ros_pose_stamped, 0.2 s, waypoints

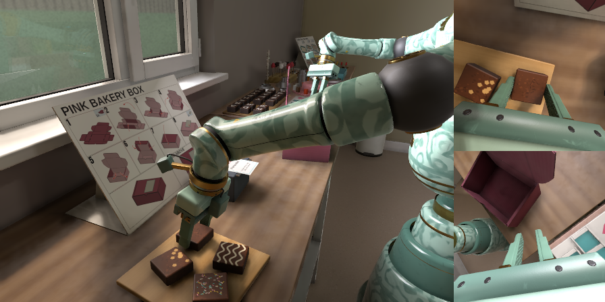R 480 -287 145, 6 46 -89, 90 -40 -15, 24. L 532 519 30, 26 -2 -97, -7 -100 0, 57. Base. Camera 243 940 425, 42 -82 -39, -89 -46 0
right_pose: {position: {x: 0.4803, y: -0.2873, z: 0.1452}, orientation: {x: -0.824, y: -0.514, z: -0.149, w: 0.185}}
right_gripper: {position: 0.0241}
left_pose: {position: {x: 0.5322, y: 0.5189, z: 0.0302}, orientation: {x: 0.991, y: -0.034, z: 0.130, w: 0.006}}
left_gripper: {position: 0.0569}
base: {forward: 0.0000, left: 0.0000, turn_left: 0.000}

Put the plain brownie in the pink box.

right_pose: {position: {x: 0.4804, y: -0.2868, z: 0.1455}, orientation: {x: -0.824, y: -0.514, z: -0.150, w: 0.185}}
left_pose: {position: {x: 0.5322, y: 0.5187, z: 0.0261}, orientation: {x: 0.991, y: -0.034, z: 0.131, w: 0.005}}
left_gripper: {position: 0.0539}
base: {forward: -0.0001, left: 0.0002, turn_left: -0.001}
